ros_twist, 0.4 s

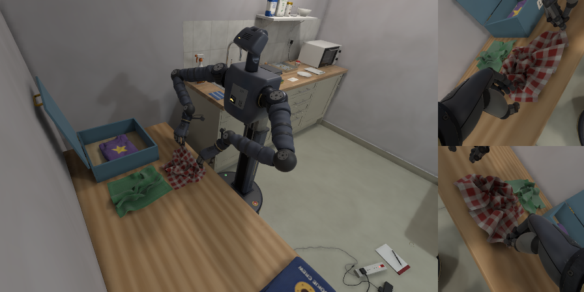R 390 -157 860, 3 2 -100, 86 50 4, 0, tips 13 50 123, 22 48 125, 3 52 128, -13 47 121, -27 49 110. L 393 94 888, 3 -1 -100, -86 51 -3, 27, tips 15 -26 124, 21 -68 125, 4 -68 125, -13 -69 122, -28 -71 109. Base. Camera 915 763 1690, -53 -58 -62, -78 62 9

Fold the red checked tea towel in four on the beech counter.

right_twist: {linear: {x: 0.008, y: -0.095, z: 0.017}, angular: {x: 0.00, y: 0.00, z: 0.07}}
right_gripper: {position: 0.000}
right_thumb: {thumb_x: -0.001, thumb_y: -0.004, thumb_z: 0.002}
right_index: {index_x: 0.000, index_y: 0.000, index_z: 0.000}
right_middle: {middle_x: 0.000, middle_y: 0.000, middle_z: 0.000}
right_ring: {ring_x: 0.000, ring_y: 0.000, ring_z: 0.000}
right_little: {little_x: 0.000, little_y: 0.000, little_z: 0.000}
left_twist: {linear: {x: 0.000, y: 0.000, z: 0.000}, angular: {x: 0.00, y: 0.00, z: 0.00}}
left_gripper: {position: 0.028}
left_thumb: {thumb_x: 0.000, thumb_y: 0.000, thumb_z: 0.000}
left_index: {index_x: 0.000, index_y: 0.000, index_z: 0.000}
left_middle: {middle_x: 0.000, middle_y: 0.000, middle_z: 0.000}
left_ring: {ring_x: 0.000, ring_y: 0.000, ring_z: 0.000}
left_little: {little_x: 0.000, little_y: 0.000, little_z: 0.000}
cmd_vel: {linear: {x: 0.000, y: 0.000}, angular: {z: 0.000}}
